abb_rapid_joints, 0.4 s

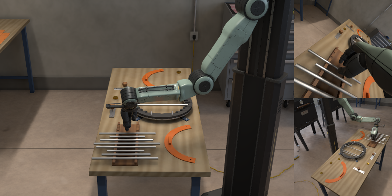R joints 39 26 65 -37 -99 100, 422 -442 70, 0 0 -100, -80 -60 0, 15, tips 20 39 148, 31 73 150, 8 73 150, -13 48 80. Torso joints 803. Base. Camera 1795 725 1140, -71 -54 -45, -60 80 0
MoveAbsJ [39.3,26.2,65.1,-36.5,-99.2,100.3], vmax, fine, tool0;
g_MoveTo 15.0;
Set_thumb [19.7,39.0,148.4];
Set_index [30.7,72.9,150.1];
Set_middle [8.2,73.4,149.8];
Set_ring [-13.3,48.4,80.0];
Set_torso [803.1];
Set_base [0.0,0.0,0.0];

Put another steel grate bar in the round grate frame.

MoveAbsJ [39.4,27.0,58.0,-36.1,-94.0,104.1], vmax, fine, tool0;
g_MoveTo 14.8;
Set_thumb [19.8,39.5,149.3];
Set_index [30.7,73.1,150.2];
Set_middle [8.2,73.6,149.9];
Set_ring [-13.3,48.1,80.1];
Set_base [-0.3,0.0,0.0];
